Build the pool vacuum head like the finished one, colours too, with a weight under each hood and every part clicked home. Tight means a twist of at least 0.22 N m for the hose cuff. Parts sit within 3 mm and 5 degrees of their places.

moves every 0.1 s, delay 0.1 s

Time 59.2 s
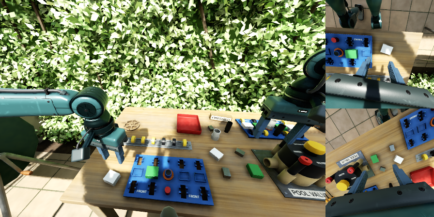C533 R585571314500600499405500530067e632530256 L457587308501600500403500525048e388527288

R506545526501518500500 L453478502
R507545525501518500500 L454478502
R507546525501517500500 L457480503
R506545525500517500500 L462482502
R506540522500516500500 L474488501
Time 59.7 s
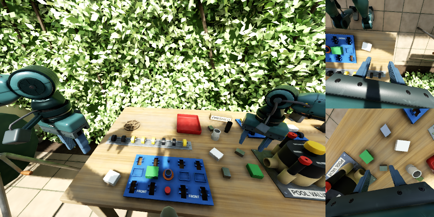C533 R589597327500600499420500560052e630534263 L433576309501600500403501525048e374533267

R505534519501513499500e493505516 L486493501
R503522513501508500500e494502512 L495497501
R502511507501504500500
R501505502
L500500500
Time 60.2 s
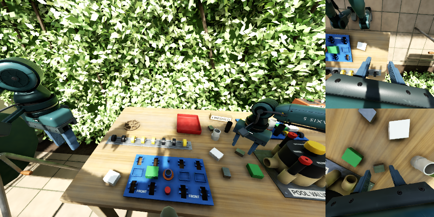C533 R590610335500600500431500573052e626537271 L427573309500600500403500525048e372535262

R500499500500500500500
R500499500
hold
hold
R502506500500501500500
R505512501
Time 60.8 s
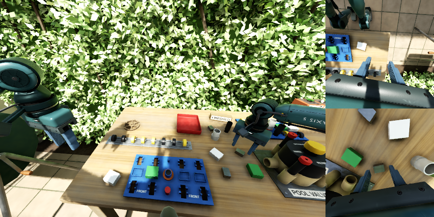C533 R590610335500600500431500573052e626537271 L427573309500600500403500525048e372535262

R504513500500501500500
R501511500
R500508500
R500505500
R500502500
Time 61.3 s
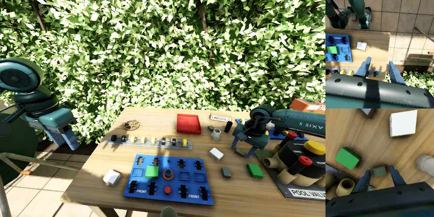C533 R592616335500600500432500574052e626539271 L427573309500600500403500525048e372535262

hold
R500500500500500500460
R500500500500500500460
R500500500500500500460
R500500500500500500460
R500500500500500500465
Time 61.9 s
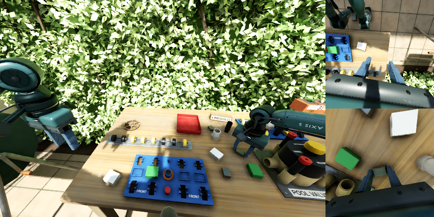C533 R592616335500600500432500574035e626539271 L427573309500600500403500525048e372535262

hold
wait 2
R500491500
R499482500
R496472498500498500500
R491468495500496500500
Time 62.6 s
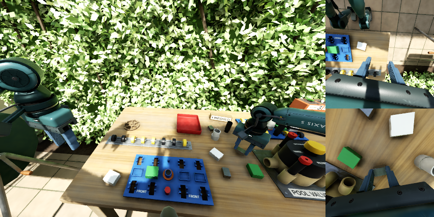C533 R592612335500600500432500574033e627538271 L427573309500600500403500525048e372535262

R479473489500492500500
R467482483500487500500e497490502
R459490479500484500500e496489504
R456494477500483500500
R455496477500483500500
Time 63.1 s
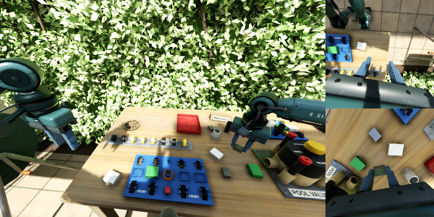C533 R578600327500600500420500560033e626533270 L427573309500600500403500525048e372535262

R455497477500482501500
R455500476499482501500
R455503477499482500500
R456505477500483500500e477493526
R457507477500483500500e476493526
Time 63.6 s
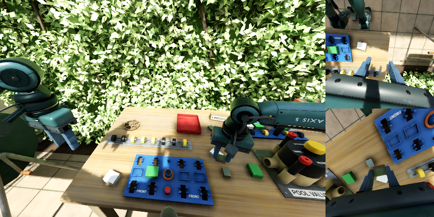C533 R554600314500600500404500530033e619530280 L427573309500600500403500525048e372535262

R464509481500486501500e477498523
R472512486500489501500e481502519
R485510492500494500500
R494506497
R499502500
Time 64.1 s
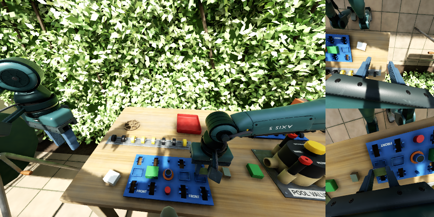C533 R537605305500600500400500507033e608529291 L427573309500600500403500525048e372535262

hold
hold
R501507501
R501513501
R500512501
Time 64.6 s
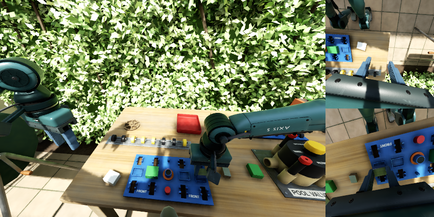C533 R537607305500600500400500507033e608530292 L427573309500600500403500525048e372535262

R500507501
R500504500
hold
hold
hold
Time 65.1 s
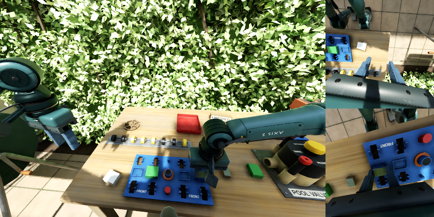C533 R537611305500600500400500507033e607532293 L427573309500600500403500525048e372535262

R500502500
R500504500
R500505500
R500503500
hold
R500501500
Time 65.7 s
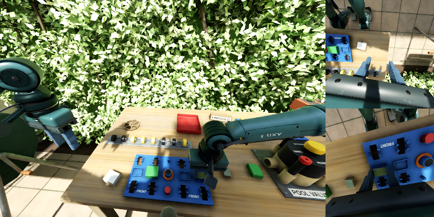C533 R537612305500600500400500507033e607533293 L427573309500600500403500525048e372535262

hold
hold
R500500500
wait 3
R500500500500500500510
R500500500500500500508
hold
hold
R500498500
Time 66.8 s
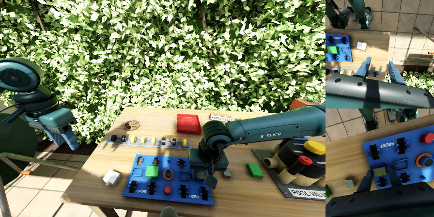C533 R537612305500600500400500507041e607533293 L427573309500600500403500525048e372535262

R500493500
R500488500
R502486500
R508486501500501500503
R520487503500502500500
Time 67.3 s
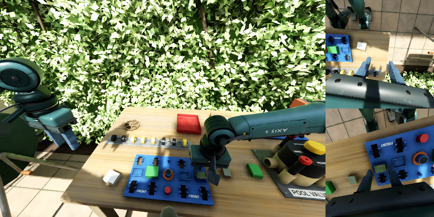C533 R537607305500600500400500507041e608531292 L427573309500600500403500525048e372535262

R532490507500504500500
R542495509499505500500
R547502509499505500500e530508465
R542510508500505500500e522509471
R532515506500504500500
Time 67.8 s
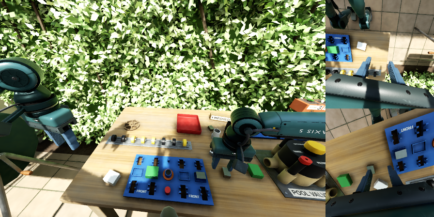C533 R557605309500600500401500515044e621532277 L427573309500600500403500525048e372535262

R519516504
R508512502500501499500
R502506500
R500502500
hold
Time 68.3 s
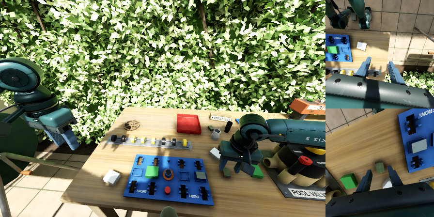C533 R564611311500600499402500518044e626536272 L427573309500600500403500525048e372535262

hold
R499504500501500500500
R499509500501499500500
R500511500
R500510501
R500508500
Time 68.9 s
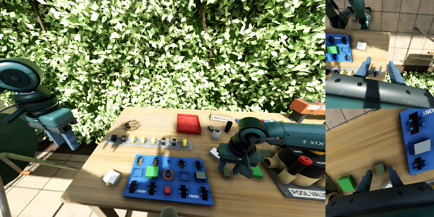C533 R564614311500600500401500517044e626537272 L427573309500600500403500525048e372535262

R500505500
hold
hold
R500500500500500500460
R500500500500500500460
R500500500500500500460
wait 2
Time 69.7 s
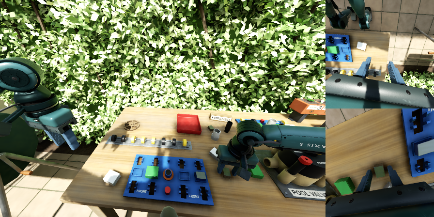C533 R564616311500600500401500517044e625538273 L427573309500600500403500525048e372535262

R500500500500500500460
hold
hold
hold
hold
R498492500500502500500
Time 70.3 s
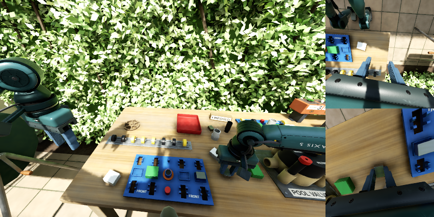C533 R564616311500600500401500517024e625538273 L427573309500600500403500525048e372535262

R495483499500505500500
R490473499500510500500
R485468499500514500500e493483506
R483473498500516500500
R482482498500517501500
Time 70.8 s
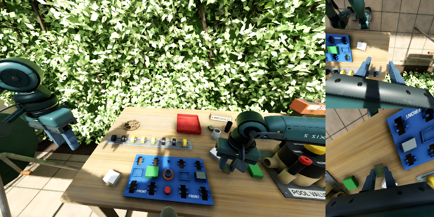C533 R560606311500600500405500531024e624534274 L427573309500600500403500525048e372535262

R482491499500518501500
R482495499500518500500
R482498498500518500500
R482498498500518501500
R482498498500517501500
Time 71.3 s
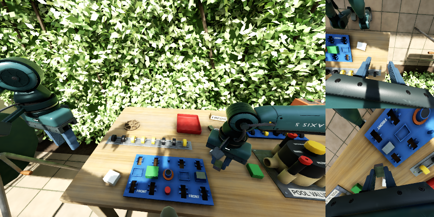C533 R550600310500600500420500560024e618529281 L427573309500600500403500525048e372534262

R482499499500517500500e486492513
R482500499500518500500
R482500499500518500500
R482500498500518501500
R482501498500517501500
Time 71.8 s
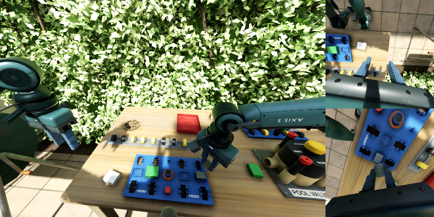C533 R540600309500600500445500583024e611526288 L427573309500600500403500525048e372534262

R482501498500517500500
R482501498500518500500
R482503498500518500500
R482505499500518501500e482496511
R482507499500518501500
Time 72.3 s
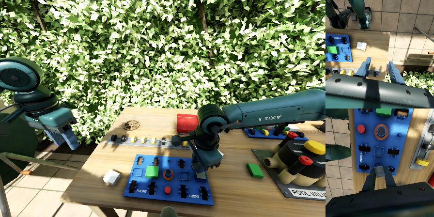C533 R531601307500600500476500597024e602525295 L427573309500600500403500525048e372534262

R483508498500517500500
R486507498500514500500
R489504499500511500500
R494503500500507500500
R497504500
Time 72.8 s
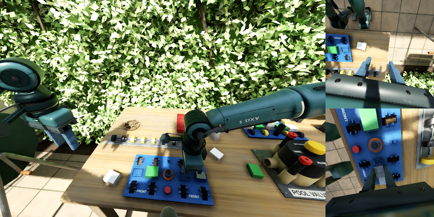C533 R522605307500600500504500600024e593525300 L427573309500600500403500525048e372535262

hold
hold
hold
R501506499
R501511499
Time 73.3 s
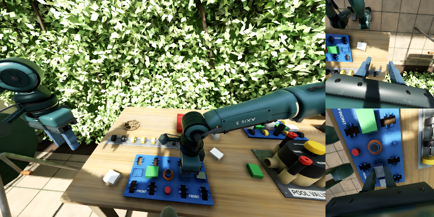C533 R521606307500600500507500600024e592525300 L427573309500600500403500525048e372535262

R500511499
R500508500
hold
hold
hold
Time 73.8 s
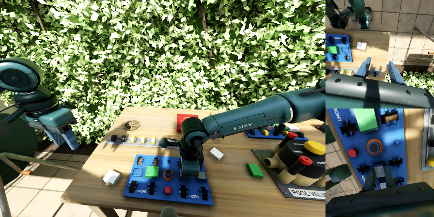C533 R522611306500600500507500600024e592528301 L427573309500600500403500525048e372535262

R500503500
R500506500
R500505500
R500503500
hold
